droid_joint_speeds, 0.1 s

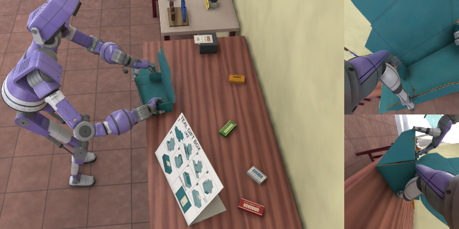R joints 60 36 -42 80 87 -40 -102, 610 -130 810, 68 12 -72, -8 99 8, 8, tips 14 39 123, 21 62 124, 4 62 125, -13 64 122. L joints 59 22 -48 112 -1 -98 63, 526 89 863, 11 4 -99, -95 -29 -12, 96, tips 15 25 118, 21 -102 125, 5 -104 127, -13 -107 121. Torso joints 426. Base. Camera 593 -1410 2399, 3 62 -79, 100 -8 -2

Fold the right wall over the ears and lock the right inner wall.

[-0.05, 0.04, -0.01, 0.11, -0.10, 0.08, 0.16, 1.00, 0.000, 0.010, -0.006, 0.000, -0.009, -0.005, 0.000, 0.000, 0.000, 0.000, 0.000, 0.000, -0.01, 0.03, 0.00, 0.02, 0.03, 0.03, -0.03, 0.00, 0.000, 0.000, 0.000, 0.000, 0.000, 0.000, 0.000, 0.000, 0.000, 0.000, 0.000, 0.000, 0.001, 0.000, 0.000, 0.00]
